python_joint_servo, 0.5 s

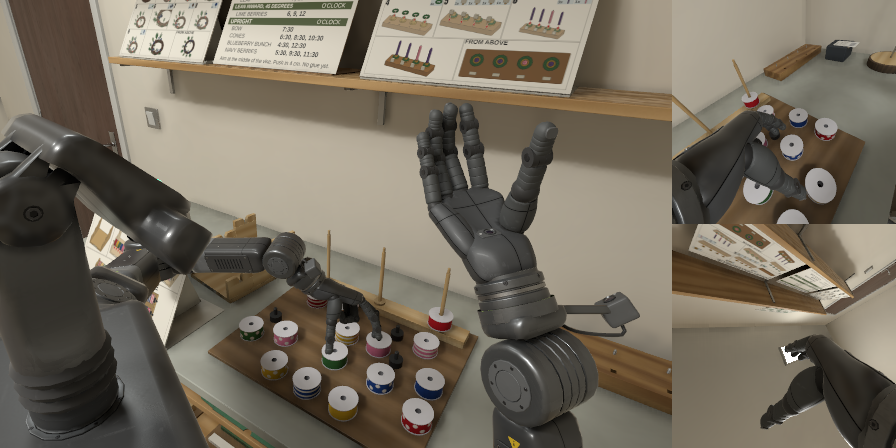R joints 53 13 -12 125 -94 21 -14, 367 -95 620, -7 7 99, 33 94 -5, 96, tips 15 -12 123, 21 106 124, 4 106 125, -13 107 122, -28 104 102. L joints 54 65 -52 122 71 -56 52, 436 174 133, -8 -46 -88, -98 18 0, 92, tips 15 7 125, 24 -100 125, 6 -101 126, -10 -40 66, -21 -39 59. Torso joints 303. Base. Camera 39 -307 692, 53 73 -43, 82 -58 2
right.servo_j([0.919, 0.233, -0.214, 2.181, -1.648, 0.374, -0.246])
right.gripper.move(0.096)
right.move_thumb(0.015, -0.012, 0.123)
right.move_index(0.021, 0.106, 0.124)
right.move_middle(0.004, 0.106, 0.125)
right.move_ring(-0.013, 0.107, 0.122)
right.move_little(-0.028, 0.104, 0.102)
left.servo_j([0.950, 1.137, -0.915, 2.133, 1.238, -0.970, 0.907])
left.gripper.move(0.092)
left.move_thumb(0.015, 0.007, 0.125)
left.move_index(0.024, -0.100, 0.125)
left.move_middle(0.006, -0.101, 0.126)
left.move_ring(-0.010, -0.040, 0.066)
left.move_little(-0.021, -0.039, 0.059)
torso.move(0.303)
base.move(0.000, 0.000, 0.000)

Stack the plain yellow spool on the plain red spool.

right.servo_j([0.919, 0.233, -0.214, 2.181, -1.650, 0.374, -0.245])
left.servo_j([0.845, 1.100, -0.986, 2.147, 1.303, -0.861, 0.634])
left.move_middle(0.006, -0.101, 0.125)
left.move_little(-0.021, -0.040, 0.060)
